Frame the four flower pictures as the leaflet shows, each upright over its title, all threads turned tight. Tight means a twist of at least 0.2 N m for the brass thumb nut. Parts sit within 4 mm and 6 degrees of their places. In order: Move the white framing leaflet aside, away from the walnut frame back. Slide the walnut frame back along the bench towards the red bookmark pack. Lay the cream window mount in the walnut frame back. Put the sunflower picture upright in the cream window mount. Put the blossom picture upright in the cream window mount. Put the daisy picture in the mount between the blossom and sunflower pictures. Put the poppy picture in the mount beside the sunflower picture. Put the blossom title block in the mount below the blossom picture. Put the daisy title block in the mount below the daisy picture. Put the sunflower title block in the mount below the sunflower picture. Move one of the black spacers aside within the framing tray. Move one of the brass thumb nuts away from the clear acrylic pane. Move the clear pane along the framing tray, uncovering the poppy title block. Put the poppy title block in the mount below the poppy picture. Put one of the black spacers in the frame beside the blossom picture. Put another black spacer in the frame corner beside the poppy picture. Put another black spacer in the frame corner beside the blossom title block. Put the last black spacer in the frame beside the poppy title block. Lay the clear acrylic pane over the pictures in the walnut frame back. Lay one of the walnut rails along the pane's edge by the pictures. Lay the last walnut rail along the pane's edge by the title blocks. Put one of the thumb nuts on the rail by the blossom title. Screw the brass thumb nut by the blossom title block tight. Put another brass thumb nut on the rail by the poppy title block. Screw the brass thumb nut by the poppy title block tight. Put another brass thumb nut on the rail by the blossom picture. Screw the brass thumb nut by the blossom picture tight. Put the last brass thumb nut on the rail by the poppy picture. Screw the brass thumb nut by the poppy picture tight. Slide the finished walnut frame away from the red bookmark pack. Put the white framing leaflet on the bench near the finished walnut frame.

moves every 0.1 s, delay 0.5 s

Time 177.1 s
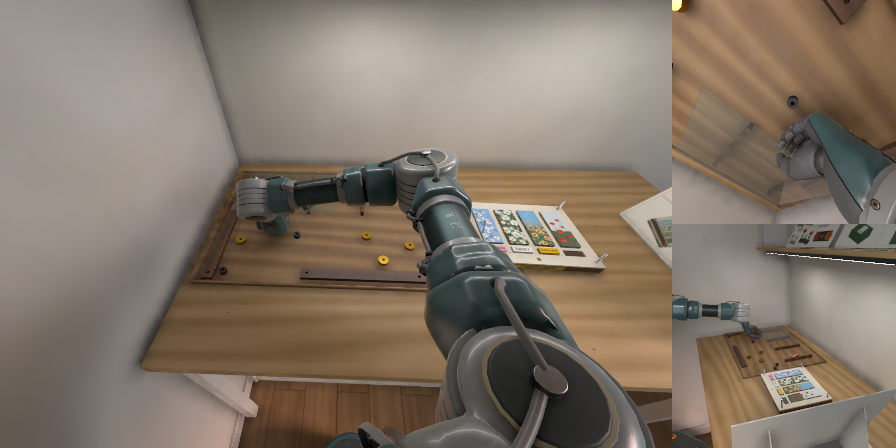C547 R466624385498531595501595469007t516543622i521565625m504565625r488565621l473563608e540568337 E462546

R500505506471501500500
R499506506473500500500i499498499m500499500r500496500
R500506505475500500500m500498500
R499505502478500500500m500498500r500497500
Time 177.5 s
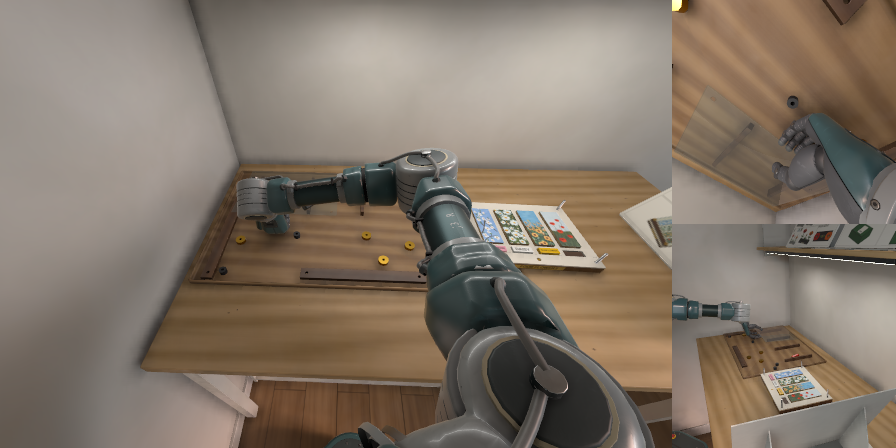C547 R466624385498532595501595468027t515529624i521572625m503571625r487573621l473568609e540568337 E462546

R500504498485500500500
R500502493492500500500r500499500
R501501489497500499500i501498501m499502501
R501499486
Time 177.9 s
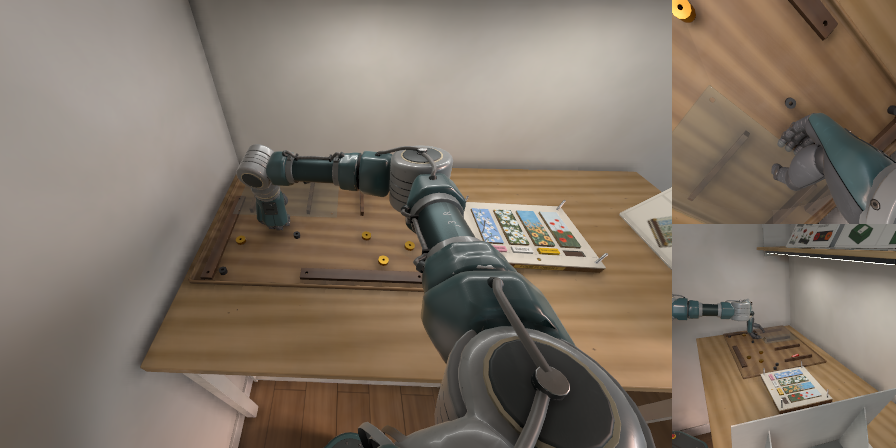C547 R466628387499565576501576435027t515528624i521569626m504570625r487570621l473569609e536567337 E462546

R501496486
R500492487m500503501
R500484490m501500500
R500479492m500498500
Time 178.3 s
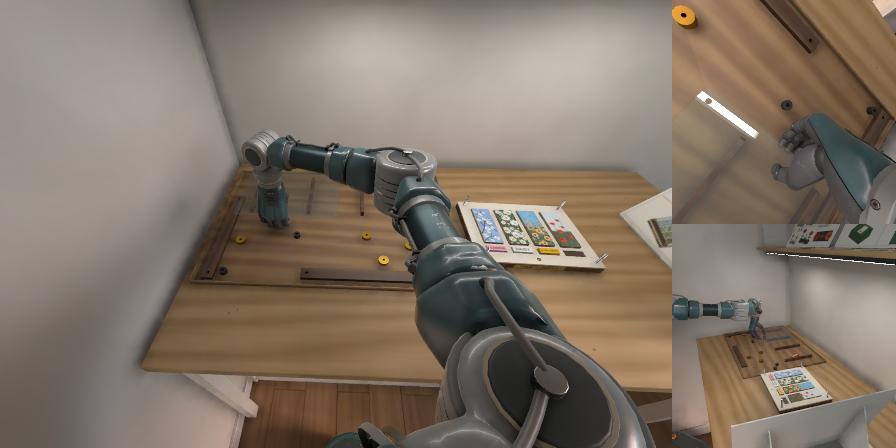C547 R466631387499581559501559419024t515527624i520568625m504566625r487567621l473569609e531568337 E462546

R500484494
hold
R500499499
hold
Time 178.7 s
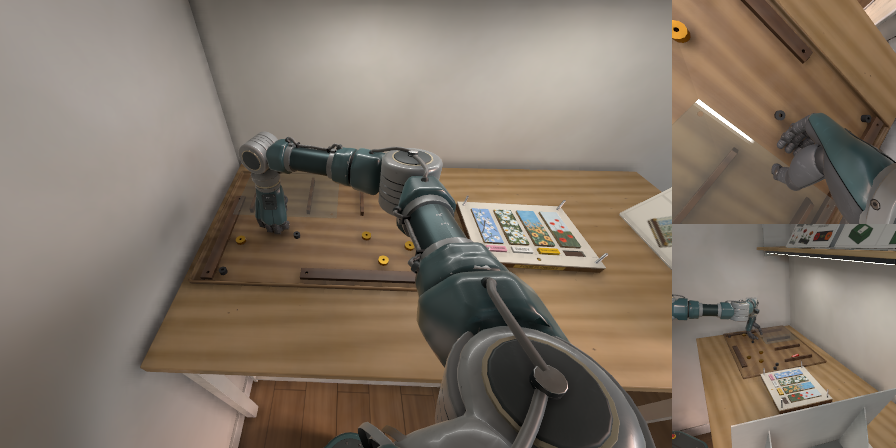C547 R466629381499582558502558418025t515528624i521566626m504568626r487567621l473569609e533568337 E462546

R500498499
R500491499
R500484499e500491501
R500480498
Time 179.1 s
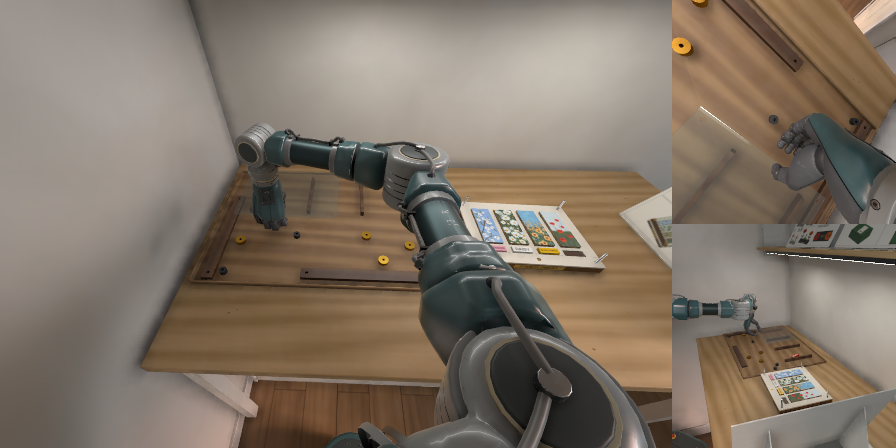C547 R466624379499582558502558418024t515528624i521566626m504566626r487567621l473569609e534565338 E462546

R500481498
R499487499
hold
hold
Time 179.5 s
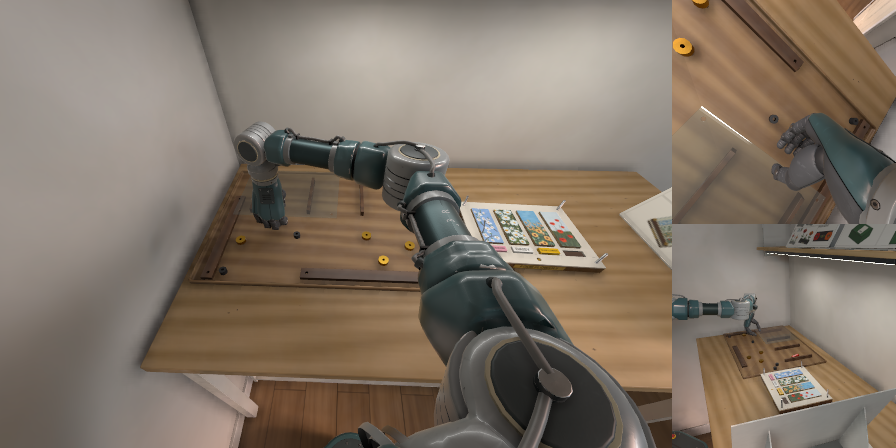C547 R466622379499582558502558418024t515528624i521566626m504566626r487567621l473569609e534565338 E462546

hold
hold
Rt500496501i499506501m501497497r500499500
Rt500484502i498519502m501484485r501488493l501495499
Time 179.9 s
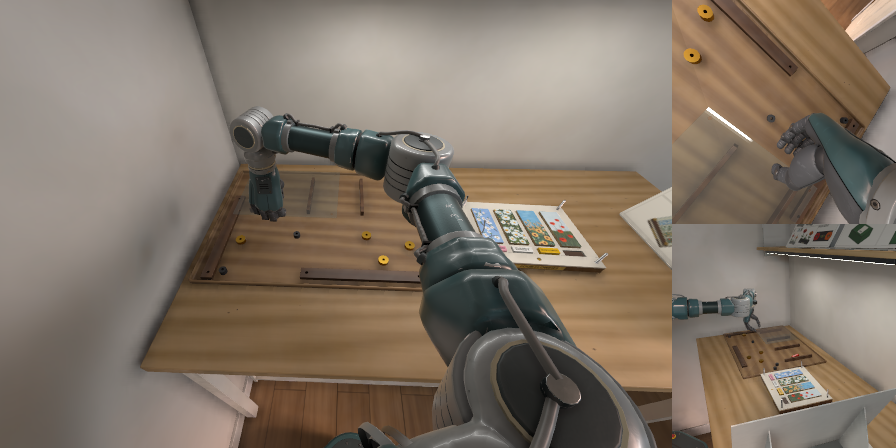C547 R466615379499582558502558418024t515528624i521566626m504566626r487567621l473569609e535561338 E462546

Rt500471501i495531500m502477467r502475476l505478488
Rt501470499i495530497m502483458r502475455l507469468
Rt500476497i496519496r502487458l505478459
Rt500487497r501498476l501494469
Rm500500495r500502490l499502486
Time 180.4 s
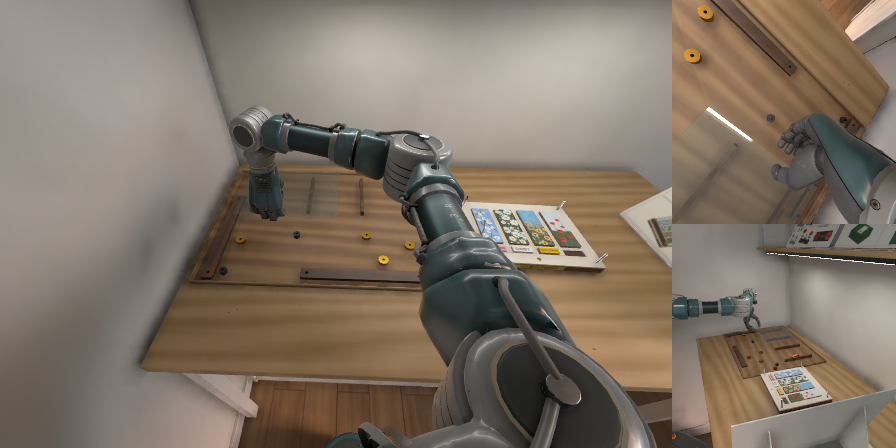C547 R466615379499582558502558418027t515525625i521570627m504563623r488566621l473569609e534561338 E462546

Rm500501496l500500495
R502499499500502500500t500502501i500492502r500501497l500500496
R510494502498509500500t500508502i500487502
R519490506496518501500t500511501i500484501
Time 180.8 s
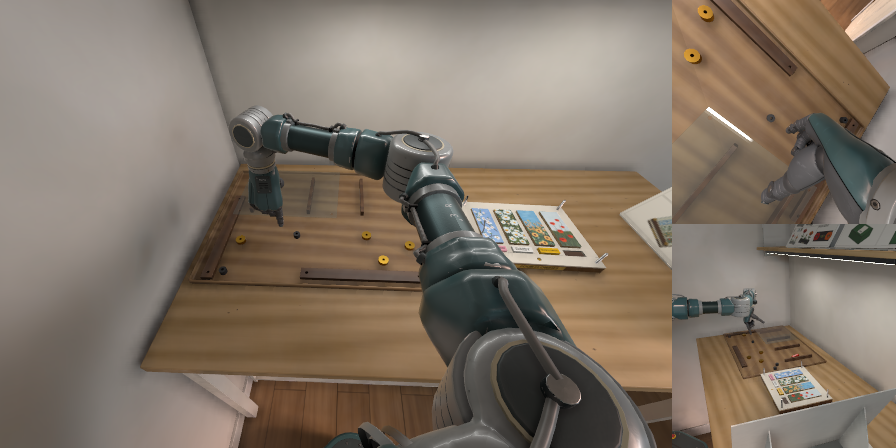C547 R466615379499582558502558418068t515491624i515604624m506542579r490539573l479537571e534561338 E462546

R529489510494528502500t500513501i500489500
R536492512493535502500i500497500
R540495514493538503500i500498500e524498497
R543496515493540504500t500503498e526497497
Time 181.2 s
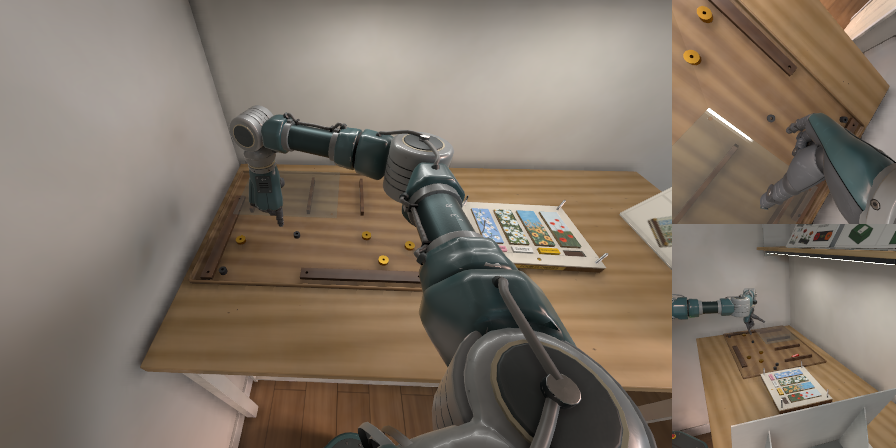C547 R467615379501582557500557418068t515489623i515600625m506543575r490540566l479538561e535561338 E462546

R544497515493541506500t500499500i500495500
R545498515494541507500t501513500i501483499m500500497r500500498l501501498
R545499515496541508500t500503500i500501500m500500499r499500500l501500500
R545498515497541508500t500512499i500493499m500500499r500500499l500500499
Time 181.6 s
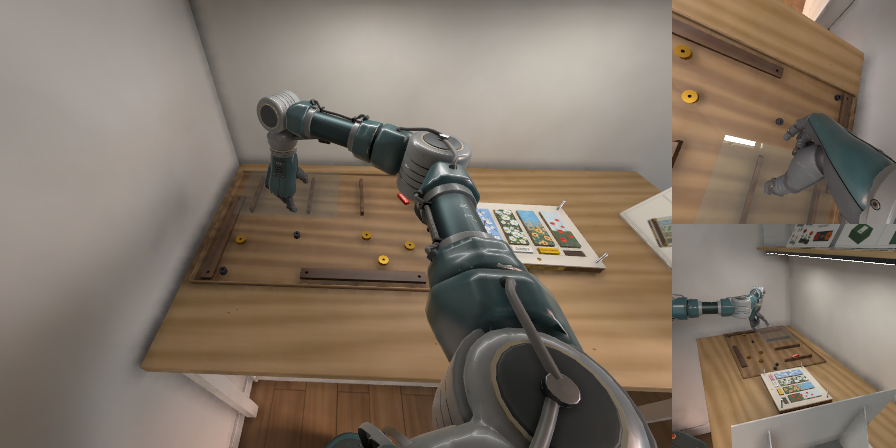C547 R480611384521587544463549421047t515504626i515588626m506543575r490540566l478539560e541561338 E462546

R546499515498540508500t500496499i500509500m500500502r500500501l500500501
R546499515499540509500i500506500
R547499514501541509500t500494500m500500501
R547499513502541509500e540493477
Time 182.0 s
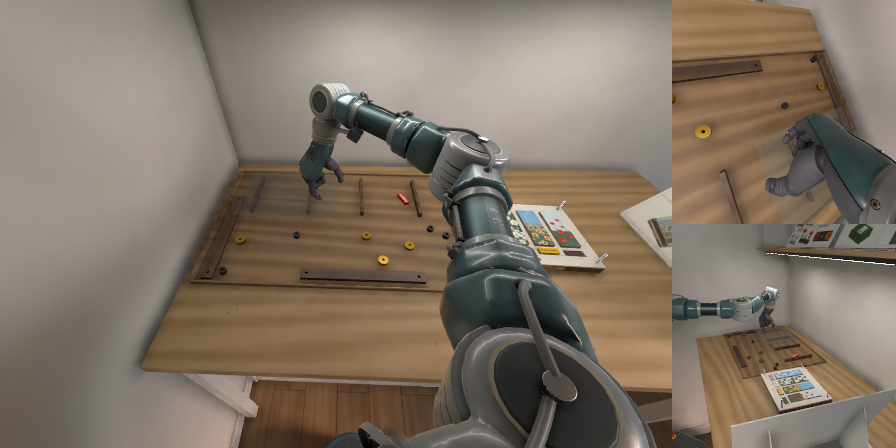C547 R500611390532593518419537454034t515510625i516576625m506543573r490540565l479539559e554560335 E462546

R547501513504541509500
R547503513505541508500
R546509512506541507500
R545515511506539506500
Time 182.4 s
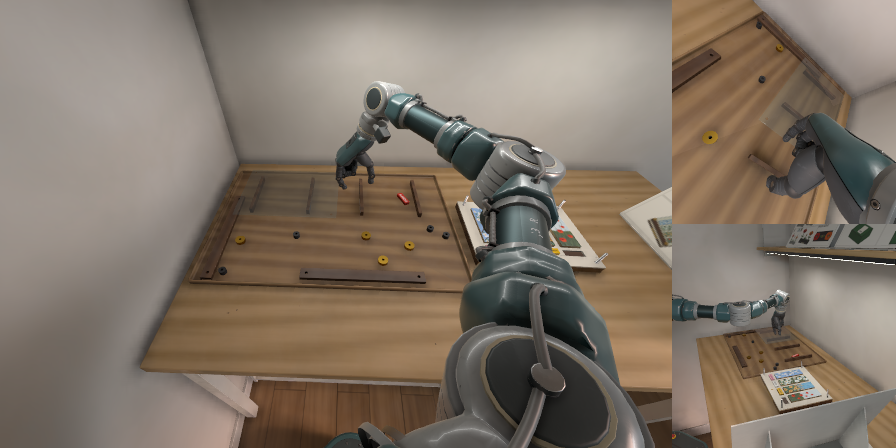C547 R519611396524597498403524509040t515509624i515585625m506543574r490540566l479539560e570561329 E462546

R538520509506533505500
R529524507506526503500
R517523503504517501500
R508519500502508500500
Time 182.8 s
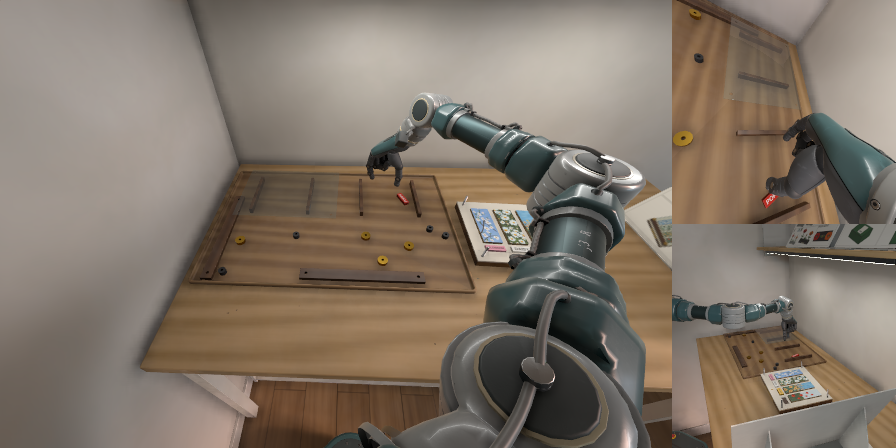C547 R537612401510599493420513559042t515508624i515586625m506543574r490540566l479539560e587558319 E462546

R503510499501503500500
hold
hold
hold
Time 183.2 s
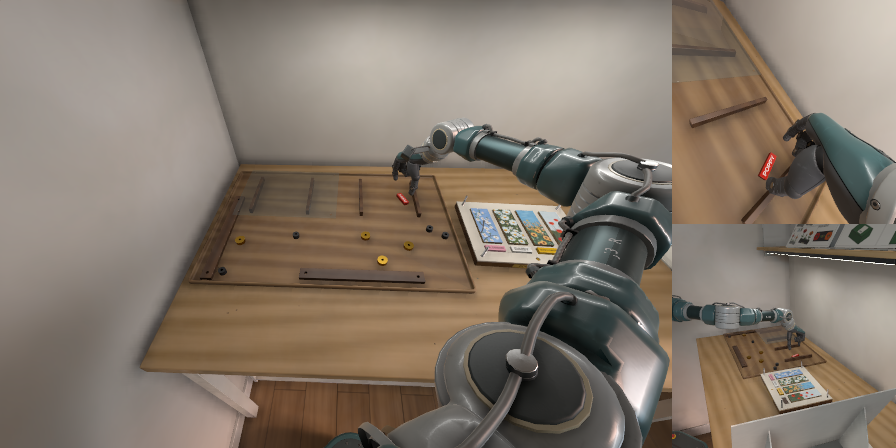C547 R554622407500600499460501592042t515508624i515586625m506543574r490540566l479539560e595556311 E462546

R499506498
R499513497
R499516496
R499513497500499500500t500504500i500497500
R499509498t500506500i500495500
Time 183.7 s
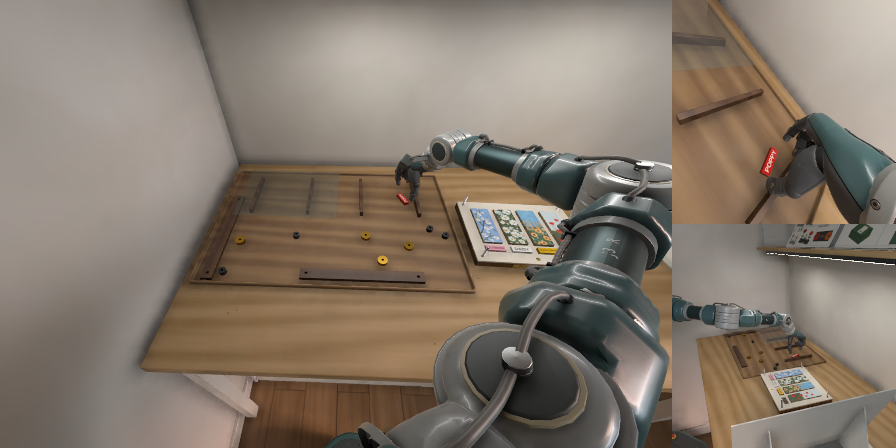C547 R555626407500600500464500593042t515508624i515586625m506543574r490540566l479539560e595556311 E462546

R499506499t500506500
Rt500504500i500495500
Rt500503500i500495500
Rt500503500
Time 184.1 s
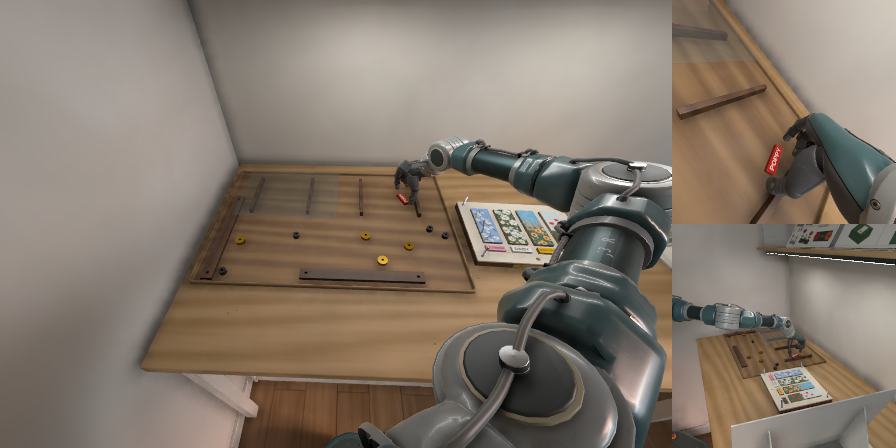C547 R555630407500600500464500593042t515508624i515586625m506543574r490540566l479539560e594557311 E462546

Rt500504500i500495500
Rt500504500i500495500
Rt500504500i500495500
Rt500501500i500498500
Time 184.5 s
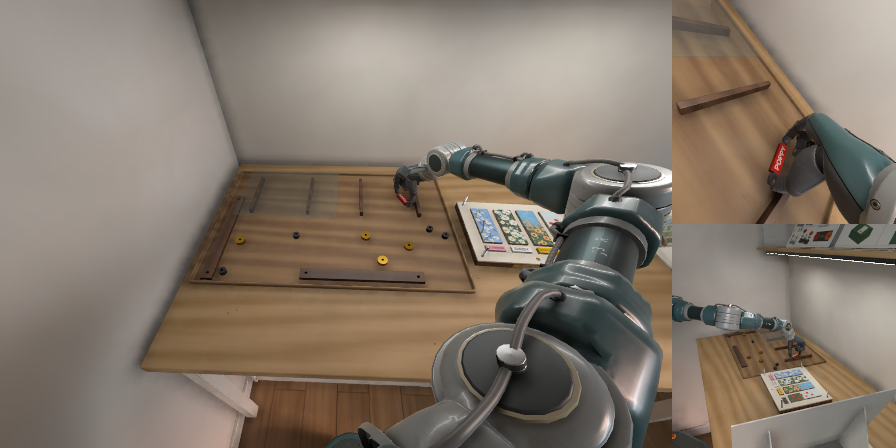C547 R555633407500600501463499593034t515513624i515581625m506543574r490540566l479539560e594558312 E462546

Rt501505499i501494499m500500499r500500499l500500499
Rt501510498i501489498m500500497r500500497l500500497
Rt501511498i501488498l501500497
R500500497t500512498i501488498m500500497r500500497
Rm500500497r500500497l501501497
Rm500500497
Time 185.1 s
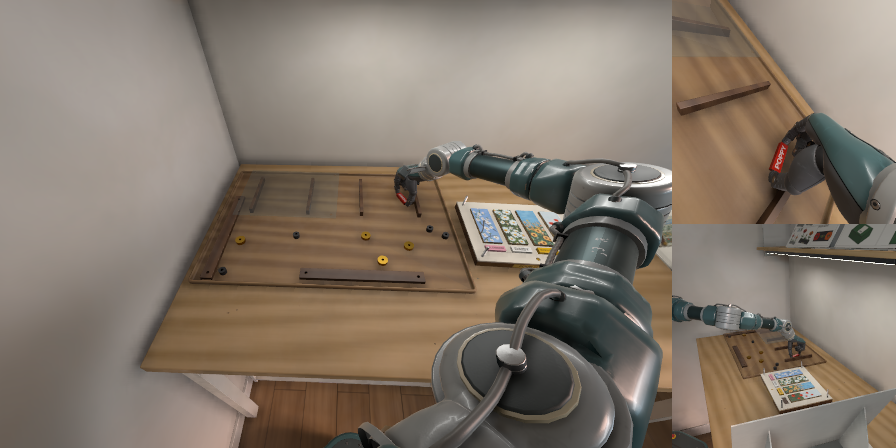C547 R555633407500600501463499593029t515517625i515578626m506543574r490540566l479539560e594558312 E462546

Rt501511499m500500497r500500497l500500498
Rm500500497r500501497l500500498
R500499498
R500491498m500500497r500501498l500501498
R500481498
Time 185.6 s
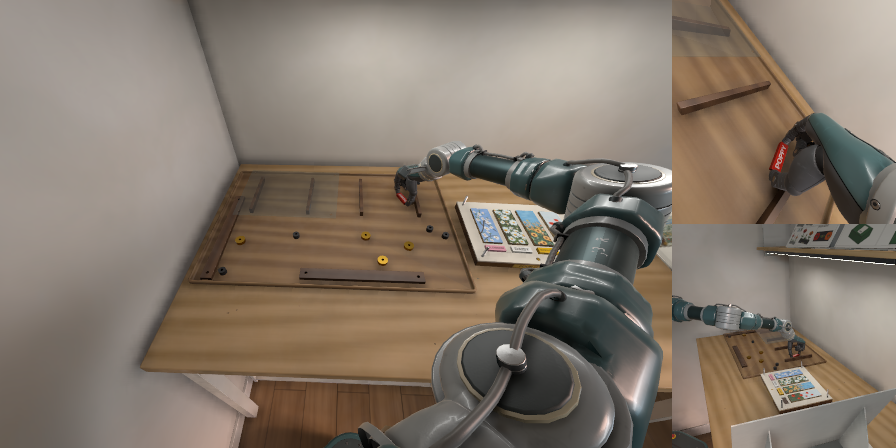C547 R555633407500600501463499593027t515518624i515576625m506543570r490540562l479540556e594558312 E462546

R502472497500502500500
R505467495500504500500m500501498r499501499l500501499
R516467489500510500500
R527470483500516500500
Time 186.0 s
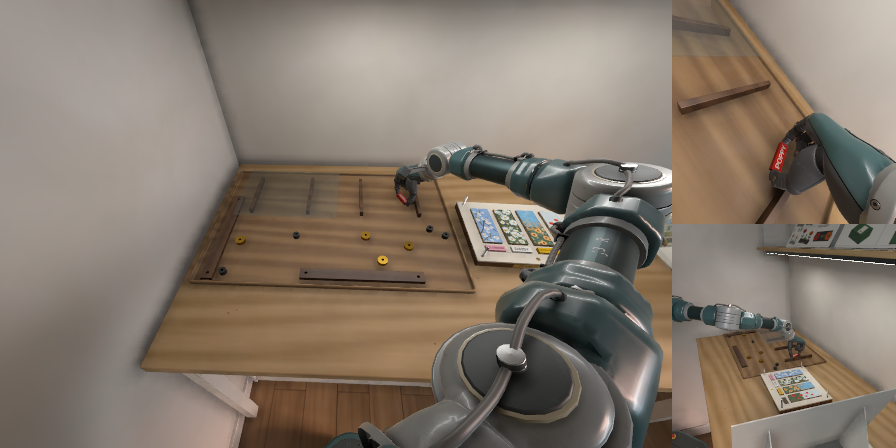C547 R555633407500600500463500593026t515518624i515576625m506544567r490541559l479540553e594558312 E462546

R537474477500522500500e520486473
R543479473500526500500e520488469
R548486470500530500500e518487468
R551492468499531500500
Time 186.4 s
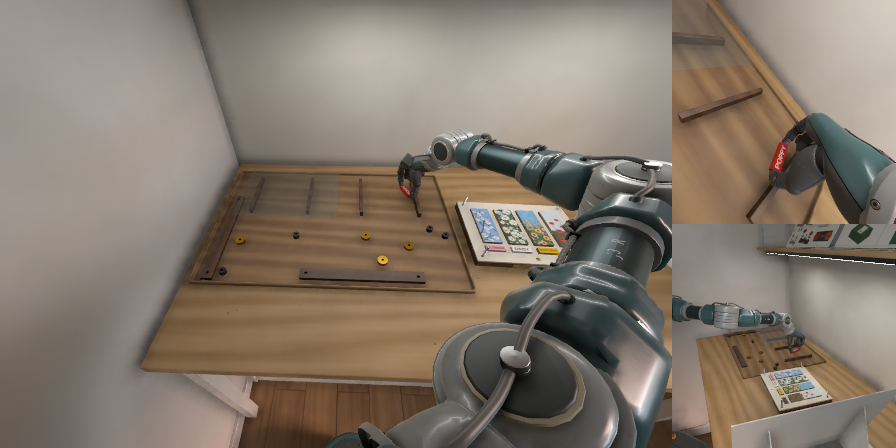C547 R556623406500600500466500594027t515518624i515576625m506544564r490542557l478541552e597555309 E462546

R553496468499532500500
R554499468500533500500
R553500467500533500500
R553499467499532500500
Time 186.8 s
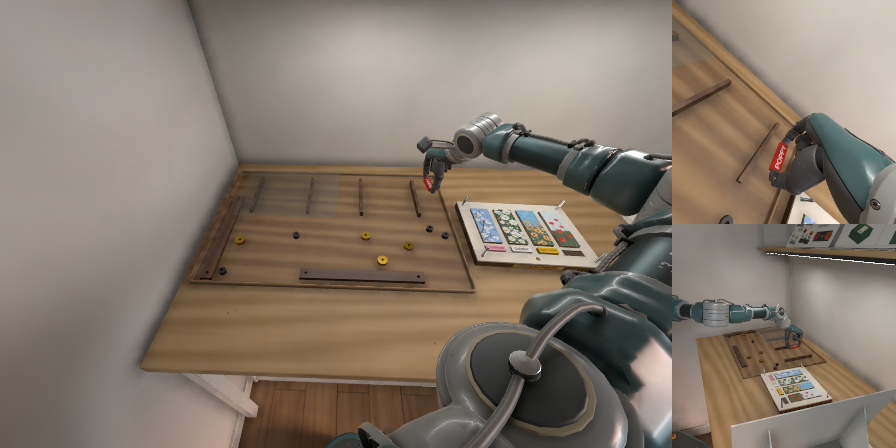C547 R571612397500600500496500600027t515518624i515576625m506545563r490542556l478542551e605549297 E462546

R553499468499532500500
R554499468500533499500e503496487
R553500468500533499500e503499488
R553501468499532500500
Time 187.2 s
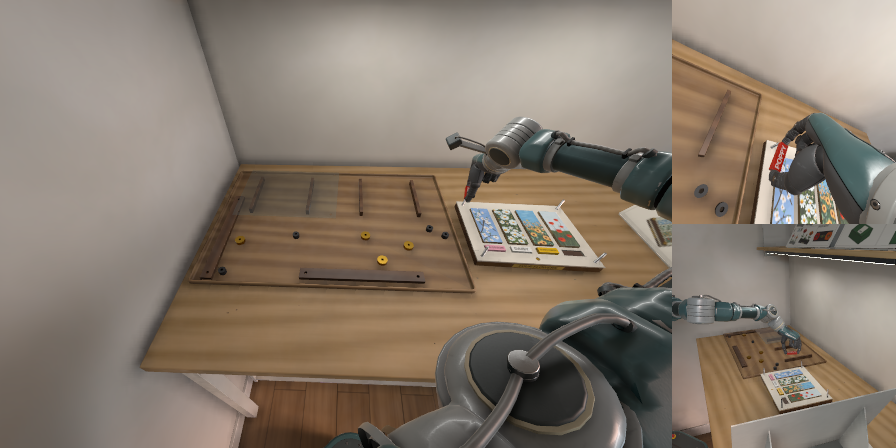C547 R594610384500600500543500590027t515518624i515576625m506545563r490542556l478542551e610542284 E462546

R553504469499532500500
R551507469499531499500
R548512471499529499500
R542517475500526499500
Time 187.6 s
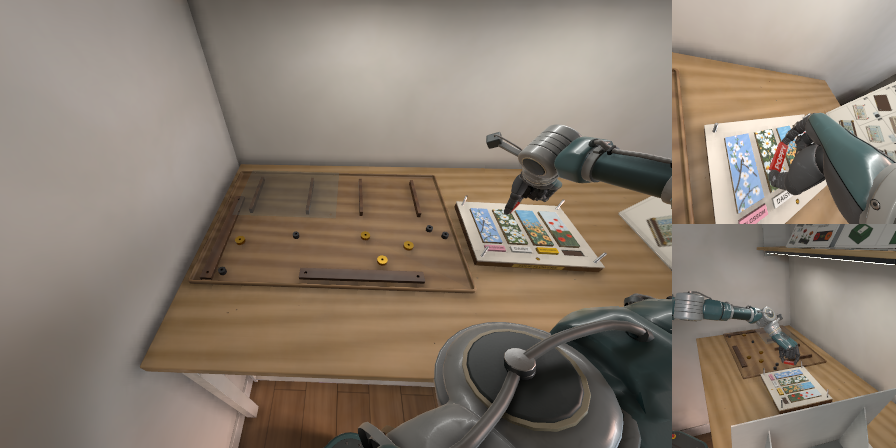C547 R614610372499600501576500565027t515518624i515576625m506545563r490542556l478542551e613538275 E462546

R524522485500516499500
R507525494
R499523499
R499519500
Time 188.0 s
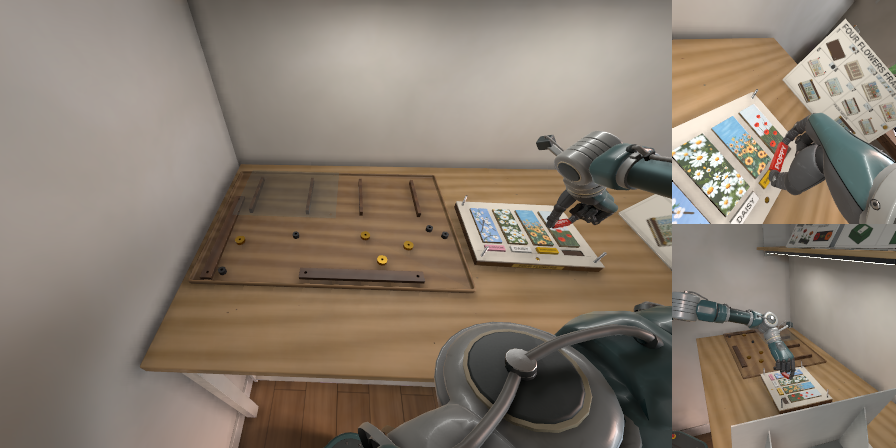C547 R640612357500600500599500517027t515518624i515576625m506545563r490542556l478542551e613537272 E462546

R499510500500500500500
hold
hold
hold
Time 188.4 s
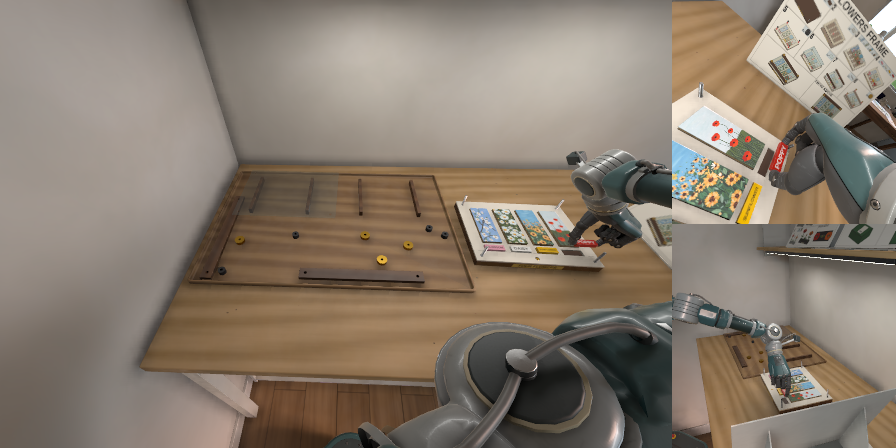C547 R652621350500600500600500492027t515518624i515576625m506545563r490542556l478542551e613539275 E462546

hold
R498500500
hold
R498500500
hold
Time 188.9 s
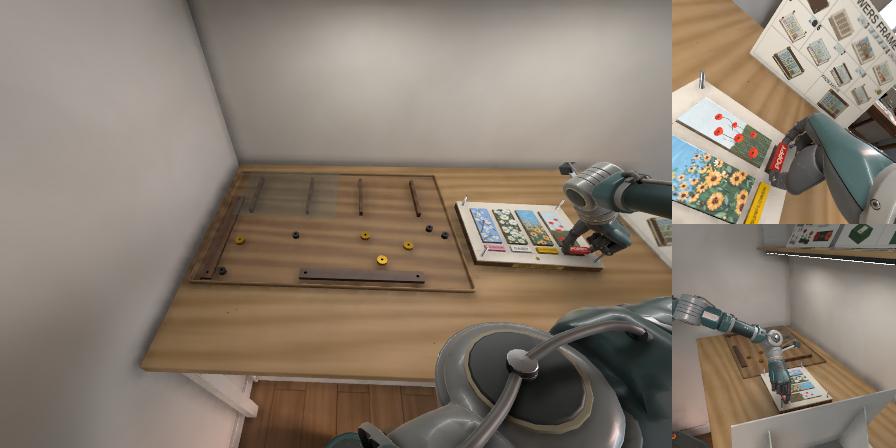C547 R652626350500600500600500492027t515518624i515576625m506545563r490542556l478542551e612540277 E462546

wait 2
R499501499
R500503499
R499504499
R499503500
hold
R499500499
hold
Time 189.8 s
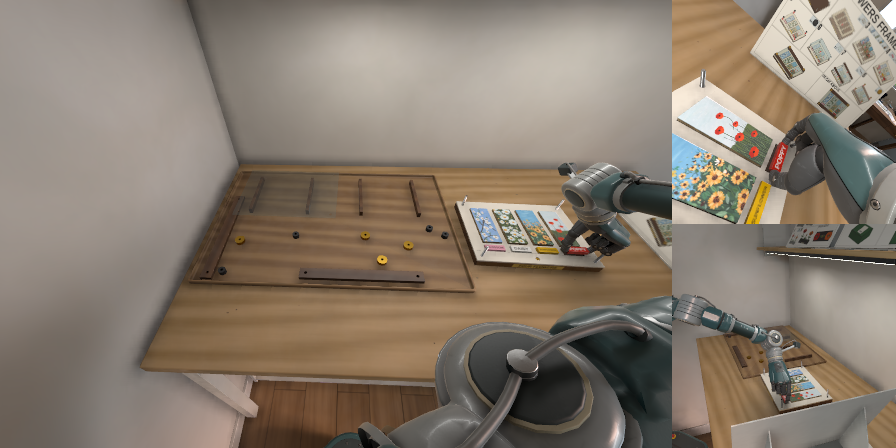C547 R651627350500600500600500492027t515518624i515576625m506545563r490542556l478542551e612541277 E462546

hold
R499501499
Rt500509498i501491499r500501499
Rt500503500i500497500r500501500
Rt500499500i500501500r500499500
Rt500499500i500502500r500499500
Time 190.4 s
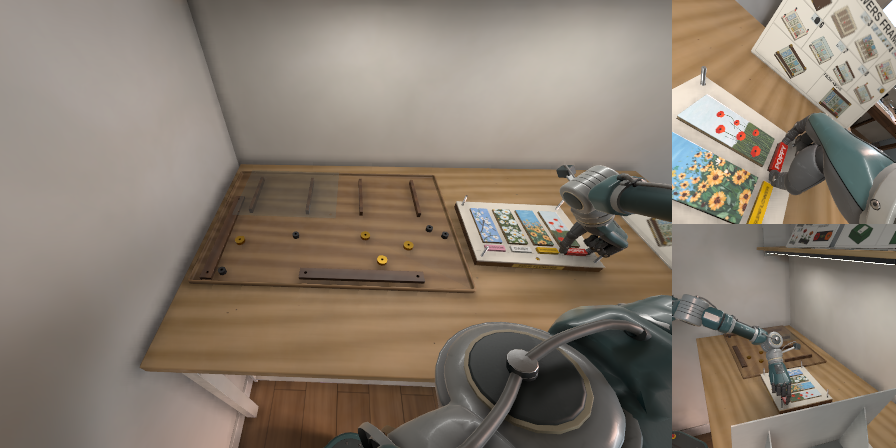C547 R651628350500600500600500492027t515518624i515576625m506545563r490542556l478542551e612541278 E462546

Rt500499500i500502500
Rt500498500i500502500
Ri500502500
R501501499i500502500
R502501499t500498500i500502500
R498501500i500503500
R495500500
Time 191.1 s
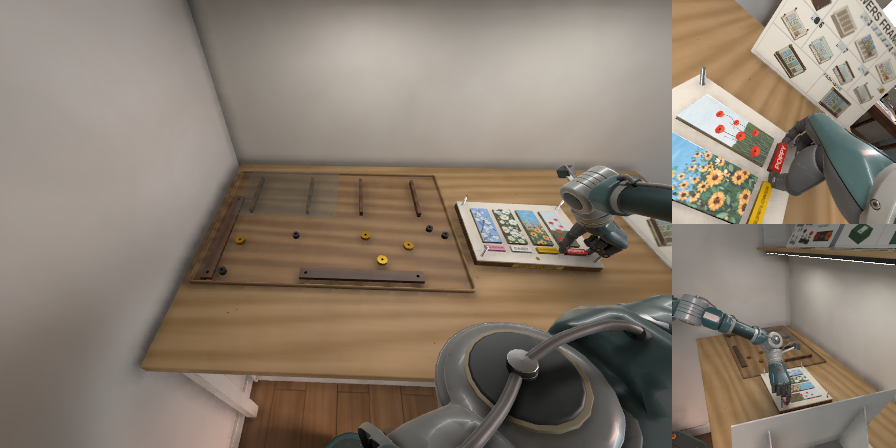C547 R652628350500600500600500492030t515516624i515577625m506545563r490542556l478542551e612541278 E462546

R496500500
R500500499e500504502
Re500504502
hold
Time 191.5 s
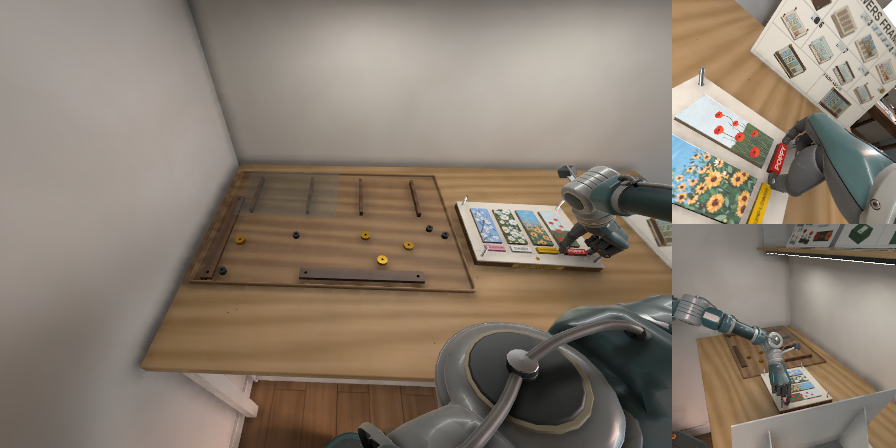C547 R652628350500600500600500492032t515514624i515578625m506545563r490542556l478542551e612541278 E462546

Rt500501500i500500501
hold
Rt500503500i500498501m500499512r500499510l501497509
Ri500498500l501497508
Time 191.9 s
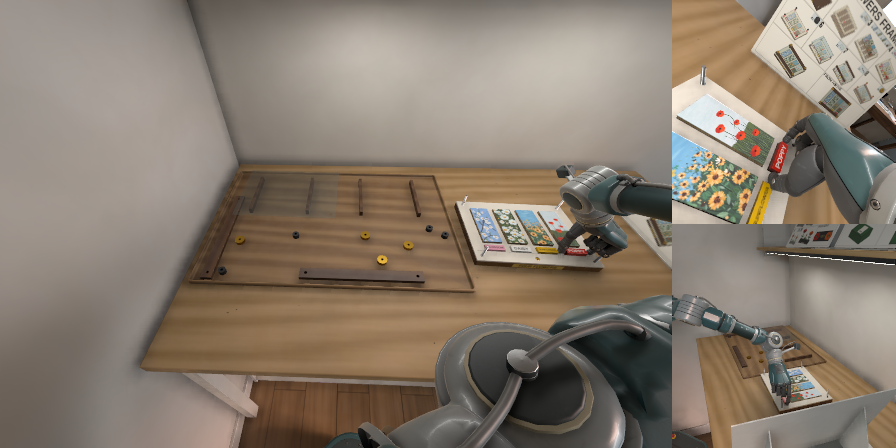C547 R652628350500600500600500492033t515514624i515581625m506545563r490542556l478542551e612541278 E462546

Rt500507499i500493499m500500507r500500506l500499505
Rt501511499i501489499m500500498r500501498l500501498
Rt501511498i501488498r500500497l501500497
Ri501487498m500500497r500500497l501501497
Rt500510498m500500497r500500497l501501498
R498500501t500511499m500500497l500500498
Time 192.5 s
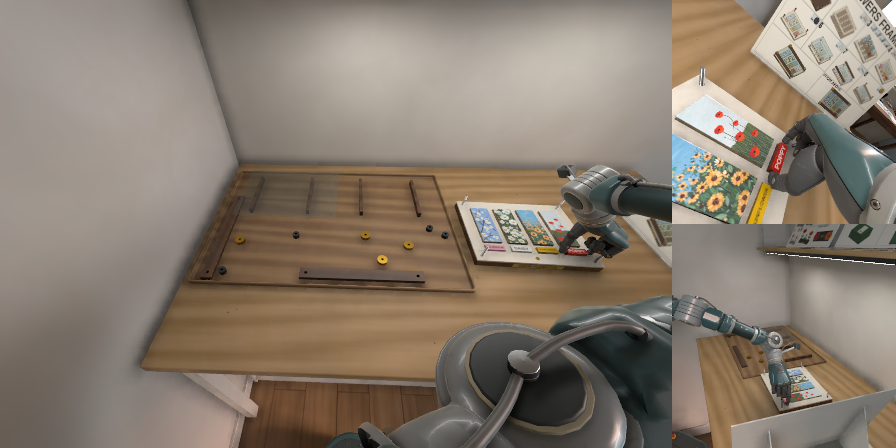C547 R652628350500600500600500492030t515516624i515579626m506543572r490540564l479539558e613541278 E462546

R497500501t500508499i501491499l500500499
Rt500503500i500497500m500500501r500500501
Rt500499500i500501500m500500502l500500501
Rt500499500i500501500
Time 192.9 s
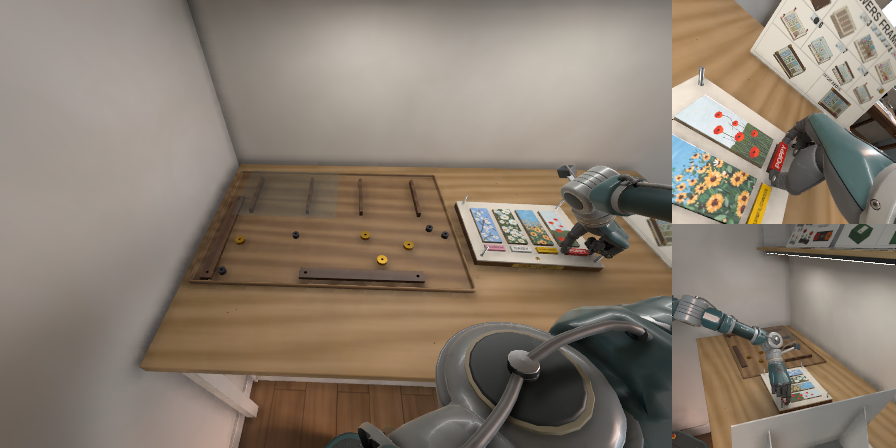C547 R652628350500600500600500492026t515519624i515577625m506543570r490541562l479539556e612541278 E462546

Rt500499500i500502500
hold
hold
R500500500i501501500
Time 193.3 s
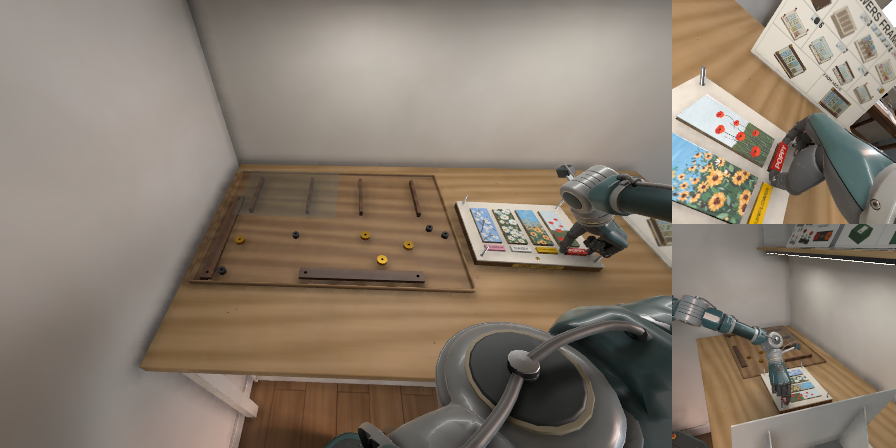C547 R652628350500600500600500492027t515518624i515577625m506543568r490541560l479540554e612541278 E462546

hold
Ri501501500
hold
Ri500501500
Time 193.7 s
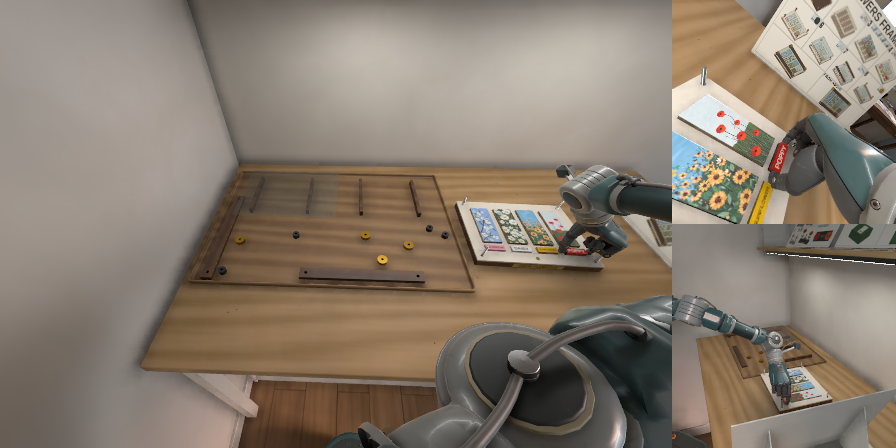C547 R651628350500600500600500492029t515516624i514578625m506543569r490541561l478540555e612541278 E462546

hold
Rt500502500i500498500m500500505r500499505l500499505
Rt500503500
Rt501507499i501493500m500500502r500500502l501500502
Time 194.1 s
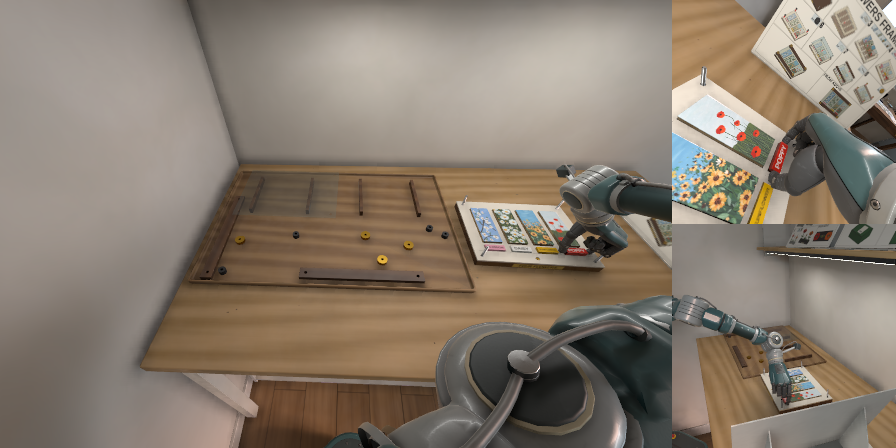C547 R652628350500600500600500492030t515516624i515579625m506543569r490541561l478540555e612541278 E462546

Rt501511498i501489499m500500497r500500497l501501497
Ri501488499l501500497
R498500499t500510499i501488499m500500497r500500497l501500497
R497500499t500507499i500491499m500500498
Rt500503500i500497500m500500501r500500501l500501500
